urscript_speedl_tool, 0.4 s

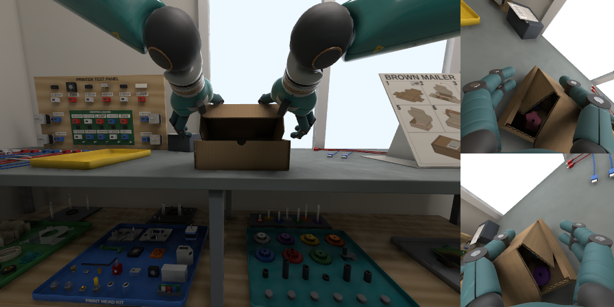R 131 -18 457, 7 41 91, 81 51 -29, 72, tips 0 -45 145, 12 44 147, -12 44 147. L -77 -19 466, -1 41 91, 82 -52 24, 71, tips 0 45 145, 12 -43 147, -12 -44 147. Base. Head 2 8. Camera 897, 0 14 99, 100 0 0

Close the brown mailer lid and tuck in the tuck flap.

speedl(in_tool([0.058, -0.026, -0.036, -0.07, -0.27, -0.15]), a=5) # right
rq_move(134) # right
set_thumb([0.000, 0.000, 0.000]) # right
set_index([0.000, -0.032, 0.001]) # right
set_middle([0.000, -0.031, 0.000]) # right
speedl(in_tool([0.000, 0.000, 0.000, 0.00, 0.00, 0.00]), a=5) # left
rq_move(110) # left
set_thumb([0.000, 0.000, 0.000]) # left
set_index([0.000, 0.000, 0.000]) # left
set_middle([0.000, 0.000, 0.000]) # left
set_base([0.000, 0.000, 0.000])
set_head([0.00, 0.00])
